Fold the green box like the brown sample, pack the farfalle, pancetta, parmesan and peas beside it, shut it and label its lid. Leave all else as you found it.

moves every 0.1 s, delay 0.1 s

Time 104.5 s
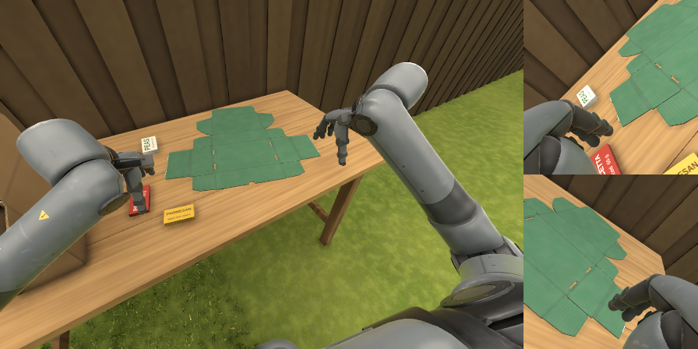C545 R547588365500600501471499596096t517487622i529606624m506607625r482607621e602596288 L431594332500600501529501404096t517513622i529394623m506393625r482393621e387590247 E483545

hold
R500498500 L500498500
R500493500e500493500 L500492500e500493500
R500485500e500485499 L500485500e500485499
R500479499e500479500 L500479500e500479499
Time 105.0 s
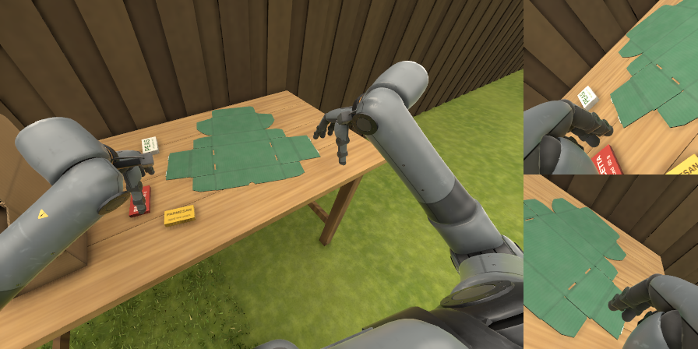C545 R547588365500600501471499596096t517487622i529606624m506607625r482607621e602595288 L431593332500600501529501404096t517513622i529394623m506393625r482393621e387590247 E483545

R500474499e500477502 L500475499e500477502
R500474500e500477503 L500474499e500477502
R500477500e500478502 L500476500e500478501
R500479500e500479500 L500479500e500479500
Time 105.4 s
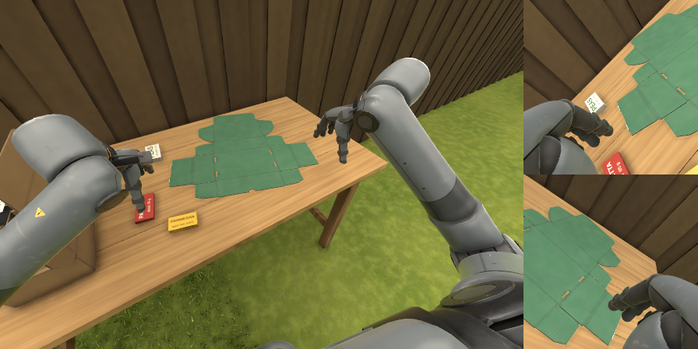C545 R547586364500600501471499596096t517487622i529606624m506607625r482607621e602596289 L431592332500600501529501404096t517513622i529394623m506393625r482393621e387591247 E483545

R500480500e500479499 L500480500e500479499
R500479500e500479499 L500480500e500479499
R500478500e500478500 L500478500e500479500
R500478500e500479500 L500478500e500479500
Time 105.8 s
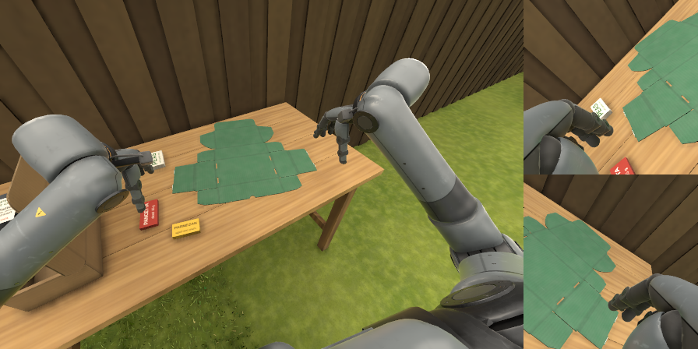C545 R547586365500600501471499596096t517487622i529606624m506607625r482607621e602595289 L431592332500600501529501404096t517513622i529394623m506393625r482393621e387590247 E483545

R500479500e500479500 L500479500e500479500
R500482500e500481498 L500482500e500480498
R500488500e501484496 L500488500e500483497
hold
